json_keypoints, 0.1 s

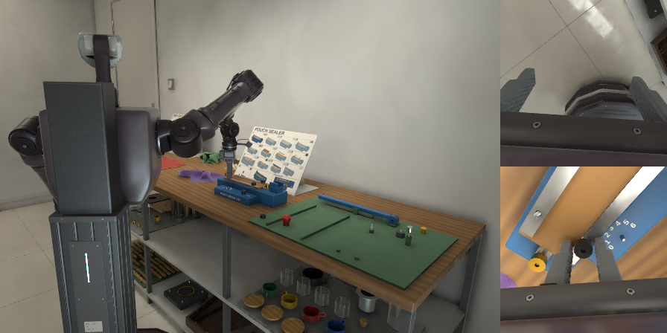R 504 -367 844, 0 0 -100, -100 8 0, 25. L 554 185 648, 0 0 -100, 0 -100 0, 110. Base. Camera -956 -354 1237, 97 -7 -23, -7 -100 2
{"right": {"points": [503.9, -366.8, 964.3, 526.4, -368.8, 844.3, 481.1, -365.0, 844.3]}, "left": {"points": [554.1, 184.5, 768.1, 553.8, 119.8, 647.9, 553.7, 249.8, 648.2]}, "base": [0.0, 0.0, 0.000]}

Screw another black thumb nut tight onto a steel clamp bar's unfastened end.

{"right": {"points": [504.2, -366.9, 964.9, 526.4, -363.2, 844.9, 481.5, -370.8, 845.0]}, "left": {"points": [553.7, 184.8, 768.3, 553.7, 120.0, 648.2, 553.6, 250.0, 648.5]}}
